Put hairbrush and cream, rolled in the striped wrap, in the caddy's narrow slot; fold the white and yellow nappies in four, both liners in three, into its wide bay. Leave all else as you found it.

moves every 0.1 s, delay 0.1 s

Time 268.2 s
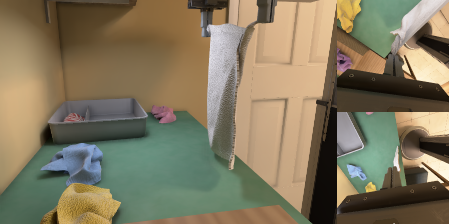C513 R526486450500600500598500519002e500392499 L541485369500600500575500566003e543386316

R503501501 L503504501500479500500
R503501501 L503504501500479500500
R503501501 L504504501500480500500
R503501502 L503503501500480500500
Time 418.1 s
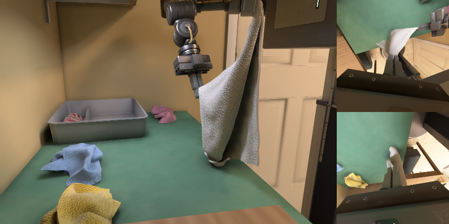C513 R521530435519589458593497536002e500450522 L537478381499597525529477593003e562409306

R503474521507503501500e504466504 L505503495501518502500
R503473521507503502500e504466507 L505502494500518502500
R504473522507503502500e506467506 L505502495500517503500
R504472520507503501500 L505503495500518503500
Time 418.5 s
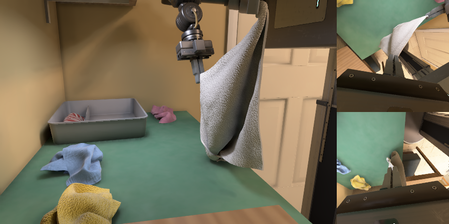C513 R522520443515593466595496532002e501437525 L538479379502597525551478583003e563411304

R505472518507504501500 L506504496501518503500
R506470513507504501500 L506503496501519503500
R508470510506503501500 L507504496501519504500
R509469509506503501500 L507504496501520504500
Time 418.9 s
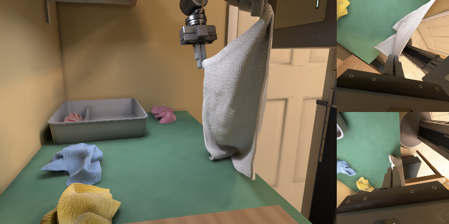C513 R524509450512596474596495527002e504425526 L541481377504597526571479567003e564413303

R509468509505503501500 L507505496501520504500
R509469509505503501500 L507504497501519503500e504501496
R509469509506503501500 L507504497501519503500
R509469509506503501500e515467497 L507504497501519503500
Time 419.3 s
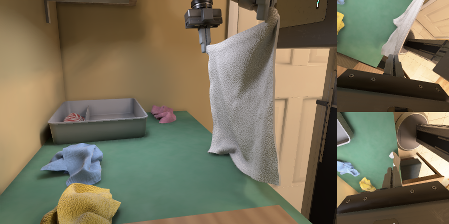C513 R527496453510597480597495523002e508413526 L543483376506596526587483546003e565414301

R508470508505502501500e517468498 L507505496501519503500
R507475507504502501500e514475500 L506504496501516503500
R505481506504502500500 L504503497501512502500
R503489504 L502501498500506501500
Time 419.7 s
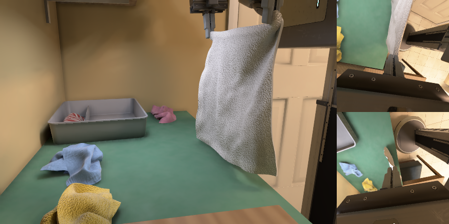C513 R531485456507599486598495519002e515400525 L546484375507596527596486522003e567416299

hold
L500500499499500500500
hold
hold
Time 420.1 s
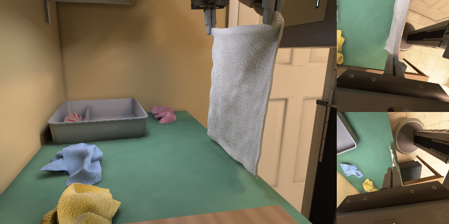C513 R531484456508599487598495518002e515399525 L546484375507596527597487520003e567416299

hold
hold
hold
hold
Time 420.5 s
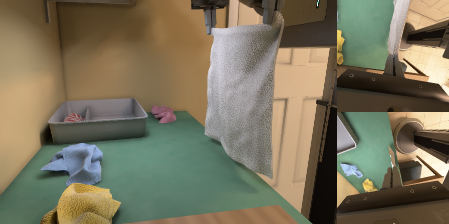C513 R531484456508599487598495518002e515399525 L546484375507596527597487520003e567416299

hold
hold
hold
hold
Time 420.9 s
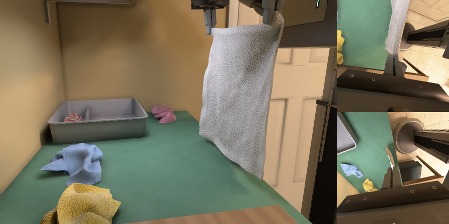C513 R531484456508599487598495518002e515399525 L546484375507596527597487520003e567416299

hold
hold
hold
hold
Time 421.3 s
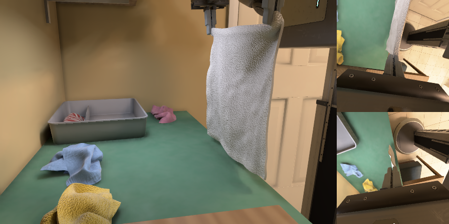C513 R531484456508599487598495518002e515399525 L546484375507596527597487520003e567416299

hold
hold
hold
hold
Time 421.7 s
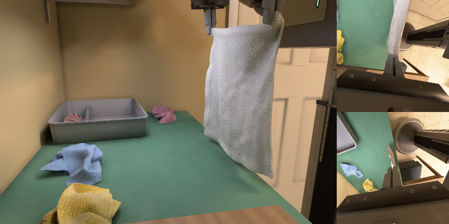C513 R531484456508599487598495518002e515399525 L546484375507596527597487520003e567416299

hold
hold
hold
hold
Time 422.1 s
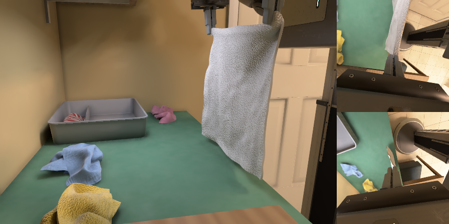C513 R531484456508599487598495518002e515399525 L546484375507596527597487520003e567416299

hold
hold
hold
hold
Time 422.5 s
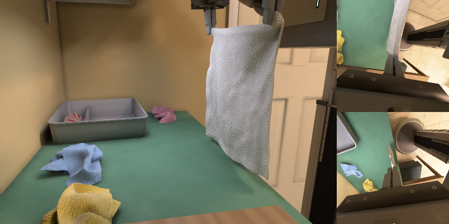C513 R531484456508599487598495518002e515399525 L546484375507596527597487520003e567416299

hold
hold
hold
hold
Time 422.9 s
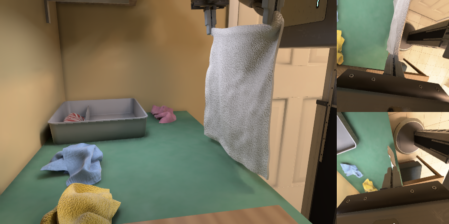C513 R531484456508599487598495518002e515399525 L546484375507596527597487520003e567416299

hold
hold
hold
hold
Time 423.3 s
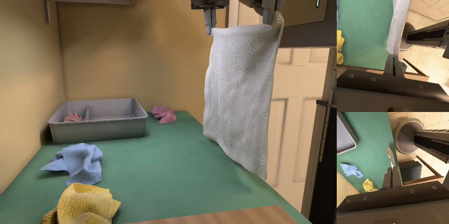C513 R531484456508599487598495518002e515399525 L546484375507596527597487520003e567416299

hold
hold
hold
hold
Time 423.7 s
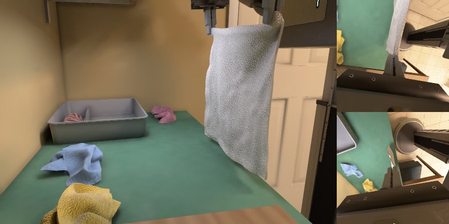C513 R531484456508599487598495518002e515399525 L546484375507596527597487520003e567416299

hold
hold
hold
hold
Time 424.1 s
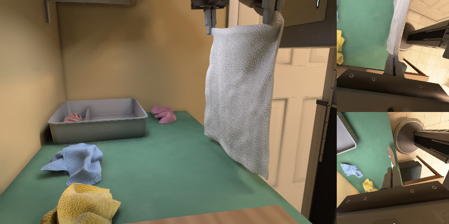C513 R531484456508599487598495518002e515399525 L546484375507596527597487520003e567416299

hold
R501503501 L501503498
R502506501 L502507499
R505511501 L502512499
R505513501 L501515499498500500500
R503515500500499501500 L499518498
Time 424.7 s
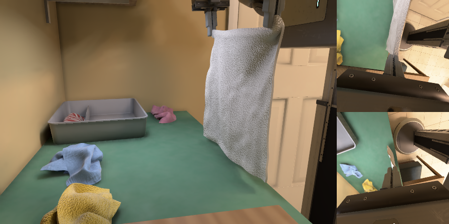C513 R532485456508599487598495518002e514400524 L546487375507596527597487520003e566417299

R497516500 L495518497498500501500
R488517499500500502500 L489519496498500503500
R480517497500501503500 L484519495498501504500
R476518497499500504500 L480520495497501504500
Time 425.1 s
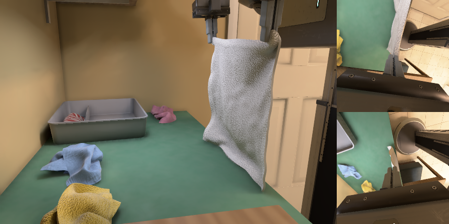C513 R531491456506599487598496519002e511404522 L544493374506597525597489520003e563421299

R474518496499500505500 L479520494497500505500
R474518497499500505500 L479520495497500505500
R474518497499501505500e494512496 L479519495498500505500e493509504
R476519497499501505500 L480520494498500505500
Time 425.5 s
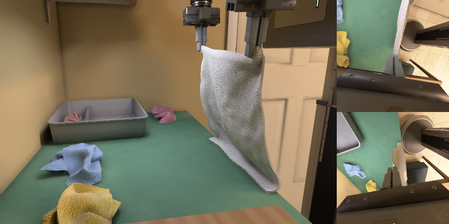C513 R521499454500599486598502519002e508411520 L536502373500597523598496518003e558427301

R476520497499501505500 L480520494497499506500
R476520497499500506500 L480520494497499507500
R475521497499500506500 L479519494497499507500
R476521498499500506500 L479520494497499506500
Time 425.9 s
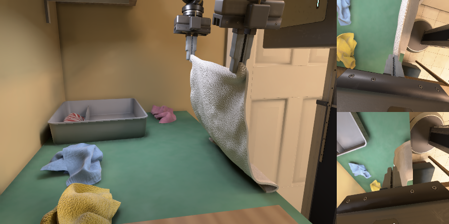C513 R512506452494599484598509518002e505417519 L528509371492598521598504518003e556432302

R476521497499501506500 L480520494497498506500
R476521497499501507500 L480520495497498506500
R477521498500500506500 L480520494497499506500
R477522498500500506500 L480520494497499506500
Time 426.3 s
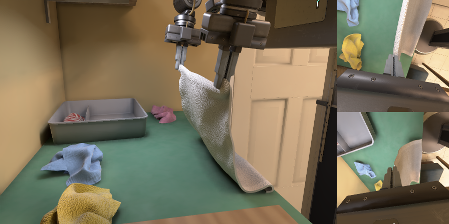C513 R503514450487598483597516517002e503423517 L520517370484597518597512519003e553437303

R478522498499500505500 L480520494497499505500
R478522498499501505500 L480520494498498505500
R478522499499501505500e496517498 L479520494498498505500
R477523498500500505500e496516496 L480520494497499505500
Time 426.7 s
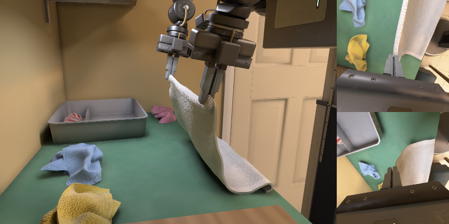C513 R495521449481597482596522516002e501431516 L512524368478596516596519519003e551443304

R477522498500500505500 L480520494497499505500
R478523498500500505500 L480520494497499505500
R479522499499501505500 L480520494497498504500
R482518499499501504500 L483516495498499504500
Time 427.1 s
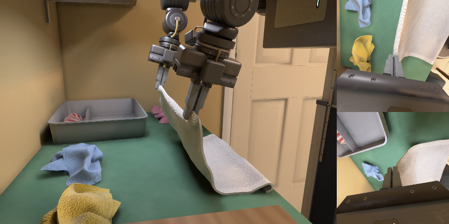C513 R486530447475595481595528516002e499437515 L505532367472595513595526519003e549449306

R486514500500500503500 L488513496498499503500
R492508501500500502500 L494507496
L498503497
hold
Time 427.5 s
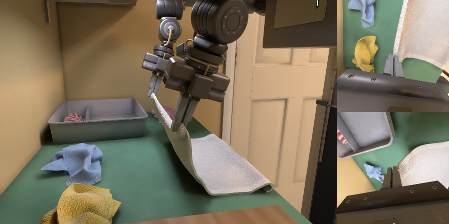C513 R482534446473594481594530516002e499440514 L500536366469594512594529519003e548451306

hold
hold
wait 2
R496501501501500501500 L497501497
R492502501501500502500 L492501497499499501500
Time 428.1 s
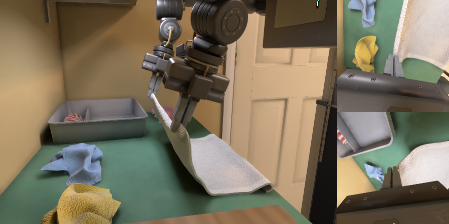C513 R482534446472594480594531515002e499440514 L500536366469594511594529519003e548451306

R487503499500500503500 L486501496499498502500e496497503
R483504499 L483502495499498503500
R481503498500500503500 L480502495
R481503498500500503500 L481502496499499503500
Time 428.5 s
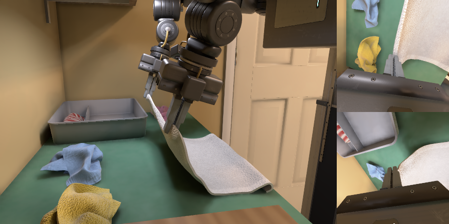C513 R478535445470593480593533515002e499441514 L496537365466594511593531520003e547451307

R481503497500501504500 L480501496499499503500
R481503498 L480502495499498503500
R481503498500500503500e499502494 L480502495499498503500
R481503498500500503500 L481502496500499503500
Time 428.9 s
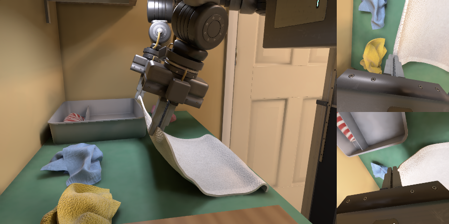C513 R471535444467592480592536515002e499443512 L488537364463592510592534520003e546452309

R484503498500500503500 L484501496
R488502499 L488501497499499502500
R493502500500500502500 L493500498
hold
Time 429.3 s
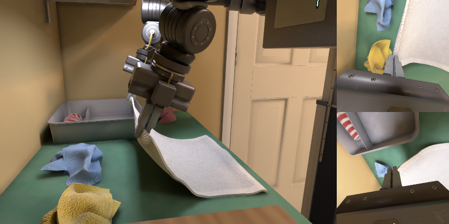C513 R465536442465591480591539515002e498443510 L482538363460591509591537520003e544453310

L499499499500499500500
hold
hold
hold
L500500499
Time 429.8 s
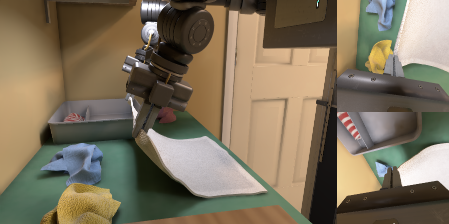C513 R464536442464591480591539514002e498444510 L481538363460591509590537520003e544453310

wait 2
R506501503 L506499500
R513500504501500499500 L512498501500499499500
R522498505501500498500 L520497502500499498500
R529497505501500497500 L525496503501500497500
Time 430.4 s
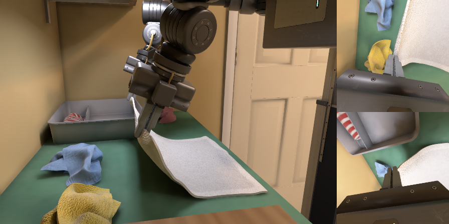C513 R467536443465591480591539515002e499443511 L484538363461592509591537521003e545453309

R533497506500500497500e501493505 L528495503501500496500
R533497506500500497500 L528495503501500496500
R533497506501500497500 L528496504500499496500
R533498505501500497500 L529497504500499496500
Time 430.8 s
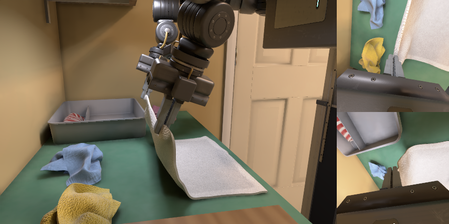C513 R478535444468592480592536515002e499441512 L493536364465593511592533520003e548452307

R533501505500500497500 L529500504501500496500
R532504505500500497500 L529503504502500497500
R532507505500499497500 L530507504502500497500e507502493
R532509505499499498500 L530508504501500497500e505503495
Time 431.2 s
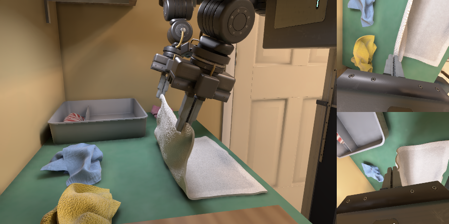C513 R492535447472594480594531515002e499441513 L506536367469594513594528521003e551452304

R532509505499499498500 L529509504501500497500e505505495
R532510506499500497500 L529509505502500497500e506505494
R530510505499500497500 L528510504502500497500e507508494
R529513505499500498500 L528512504502500497500e506509495
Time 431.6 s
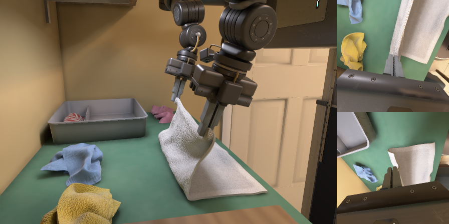C513 R504539449475594479595529515002e499445512 L517540368472595515595524521003e553454302

R526515504499499499500 L525515504
R524519504499499499500 L523518504502501498500
R523520504499500498500 L522520504
R522520504499500498500 L522520504502500499500
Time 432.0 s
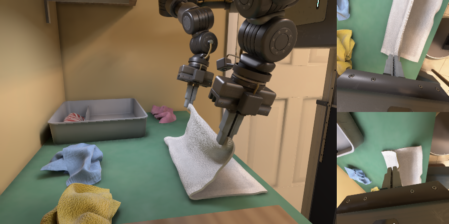C513 R514545450477595477595527515002e498452510 L527546370475595518595521521003e556460301

R521520504498500499500e502521498 L521519503502500499500
R521520504 L520519503
R519521503 L517520503501500499500
R515521503499500499500 L515521503501500499500
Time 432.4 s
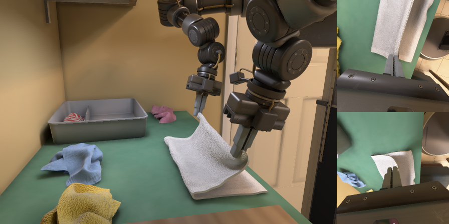C513 R523553451478594475595526514002e499461509 L535553372476595520596520521003e559467300

R512522503 L513521502
R512521503 L512520502501500500500
R512521502499499500500 L511520502
R510519502 L510519501
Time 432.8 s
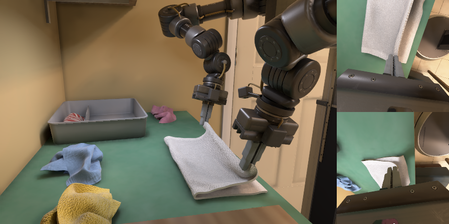C513 R527560452479594475596526514002e500468510 L539560373477595521596519521003e562473299

R508518502498500500500 L508517501
R506517502 L506516501
R504514501 L504513501
R503510501499500500500 L504510501
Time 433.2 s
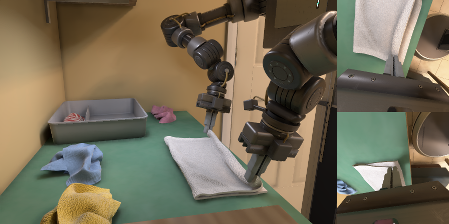C513 R531568453479594473596526514002e504479515 L542568373477595521596519521003e566479299

L502506500
hold
R500500500
hold
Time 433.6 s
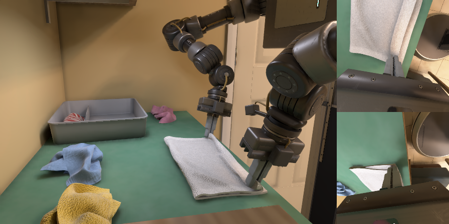C513 R531570453478594472595526514002e505481517 L543570373476595521596519522003e566480299

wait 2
R500500501500500500510 L501501501501501500505
R500499501500500500513 L501500500501501500512
R500498502 L501499499
R500497502500500500509 L501497498500500499508
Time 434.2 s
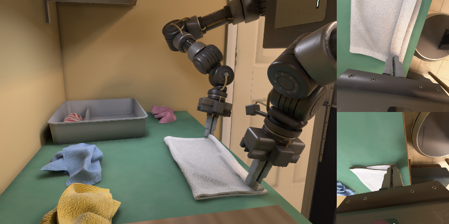C513 R531570453478594472595526514015e505480517 L543570373476595522596520521015e567480298

R499496504 L501495496
R499495506500500499504 L500493495500499500505
R499492507 L500491494500499499500
R499489507501502498506 L500487495499497498506e492485498
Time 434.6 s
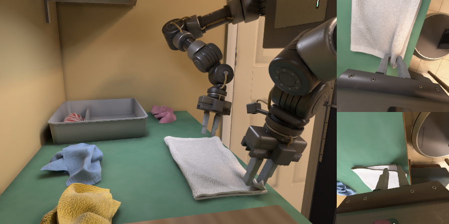C513 R531569455479594472596525514024e504478519 L543568371476595522596519522024e568478297

R500483507502505496500e491475487 L498481496499494495500
R501477507504508493505 L495476497498491492505
R501475507504509492500 L492474501498489490500
R501478506504510493503 L490476506497488491503
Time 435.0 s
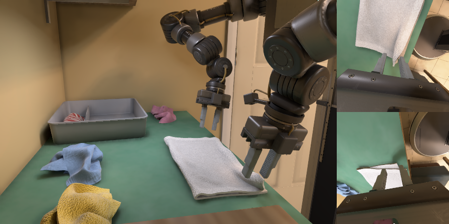C513 R531563457482595475597521509035e502471516 L543561370480596519595514528035e563472298

R501487503503511494500 L485484518497487493500
R501494500502512496503 L480492529497486495503
R501499498501513496500 L476497536498485495500
R501500498501514497503 L476498539498485496503
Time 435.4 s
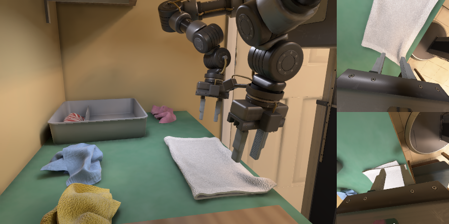C513 R532557459487597482599512493041e499462509 L536555377488598513589505546041e543465313

R501500498501513497500 L476498538498485496500
R502499498501513497500 L477498539498485497503
R502499497501513497500 L477498538498485497500e473496547
R502500498501513497505 L477498538498485497503e476494547
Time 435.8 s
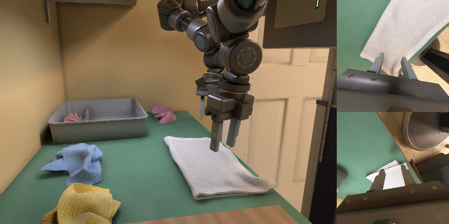C513 R532557458488598485597508476044e499461505 L527554392491599508578502563047e531464332

R502500498501513496500 L476498538498485496500
R501500498501513496503 L476498538498485496504e482493547
R501499497501513497500 L477498538499485497500e485492547
R502499498501513497503 L477498538498485497503e488494546
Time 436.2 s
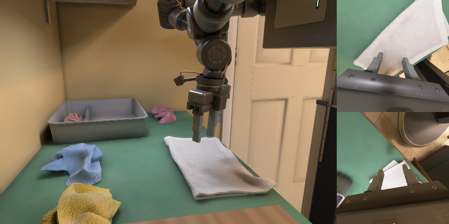C513 R533557457491599488592504461052e499460502 L518553405495600505566500575054e525462346

R502499497501513497500 L477498538498485497500e491496545
R502500497501513497500 L478498537498486497500e493492546
R501500498501511497500 L481498530499488497500e495491539
R501500499500508498500 L486498523499491498500
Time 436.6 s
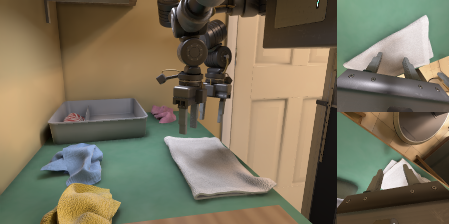C513 R533556456493599491584501446055e499459499 L510553420499600501549499587057e521459364

R501499499500504499500 L492499513
L497500505500498500500
hold
R500500500500500500500 L500500499
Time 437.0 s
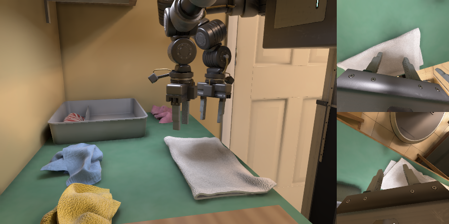C513 R533556456494599492580500440055e499459499 L506552426501600500542499591057e520458373

hold
R500501500500500500503 L499501503500500500503
R500503499 L496503509
R500505498499500499505 L493507516
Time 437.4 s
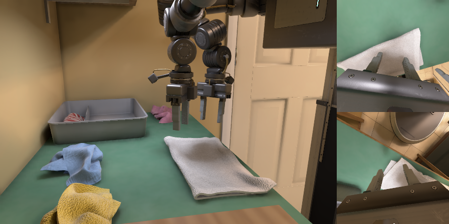C513 R533556456494599492580500440055e499459499 L506552426501600501542499591057e520458373

R500507498 L490510523500499501500
R500508498499500499503 L488512529
R500508498499500499500 L487512531
R500509497 L487512529
